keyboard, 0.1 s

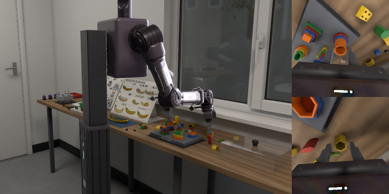R 376 506 1604, 17 99 -3, 19 -1 98, 49. L 150 467 1698, 17 99 -3, 23 -1 97, 33. Base. Camera 556, 0 19 98, 100 -1 0

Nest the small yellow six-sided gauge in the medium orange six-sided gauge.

R> f1 x38 L> f4 x33
